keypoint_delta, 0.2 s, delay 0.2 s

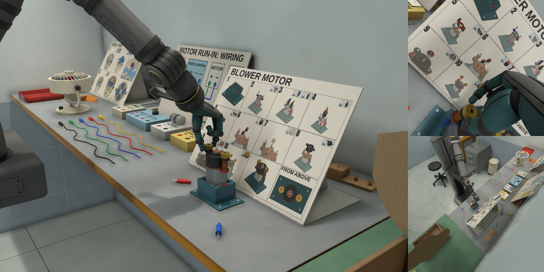R 8 289 845, 2 100 0, 83 -1 56, 14, tips 9 21 105, 17 57 105, 5 38 58. Base. Camera 411, 0 30 95, 100 1 0

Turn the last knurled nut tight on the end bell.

R500500500511500507489500492t495512499i505488498m500500499 B500500500
